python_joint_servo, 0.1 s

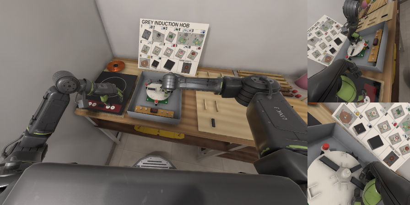R joints 79 22 -98 96 38 -78 90, 544 -58 40, 4 -5 -100, 99 -13 5, 15, tips 17 25 106, 17 67 108, 7 44 72, -10 41 63, -21 39 57. L joints 18 47 -7 125 71 -85 -16, 399 224 108, 3 -1 -100, -59 81 -3, 37, tips 15 -21 124, 23 -73 125, 7 -72 125, -10 -40 66, -22 -39 60. Torso joints 442. Base. Head 3 55. Camera 95 5 551, 57 3 -82, 5 -100 0
right.servo_j([1.386, 0.392, -1.718, 1.668, 0.663, -1.369, 1.575])
right.gripper.move(0.015)
right.move_thumb(0.017, 0.025, 0.106)
right.move_index(0.017, 0.067, 0.108)
right.move_middle(0.007, 0.044, 0.072)
right.move_ring(-0.010, 0.041, 0.063)
right.move_little(-0.021, 0.039, 0.057)
left.servo_j([0.313, 0.826, -0.130, 2.175, 1.242, -1.488, -0.276])
left.gripper.move(0.037)
left.move_thumb(0.015, -0.021, 0.124)
left.move_index(0.023, -0.073, 0.125)
left.move_middle(0.007, -0.072, 0.125)
left.move_ring(-0.010, -0.040, 0.066)
left.move_little(-0.022, -0.039, 0.060)
torso.move(0.442)
base.move(0.000, 0.000, 0.000)
head.move(0.048, 0.957)

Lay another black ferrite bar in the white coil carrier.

right.servo_j([1.401, 0.401, -1.707, 1.687, 0.678, -1.383, 1.564])
right.gripper.move(0.017)
right.move_thumb(0.017, 0.023, 0.107)
right.move_index(0.017, 0.066, 0.108)
right.move_middle(0.007, 0.044, 0.074)
right.move_ring(-0.010, 0.040, 0.065)
right.move_little(-0.021, 0.039, 0.059)
left.move_little(-0.021, -0.039, 0.060)
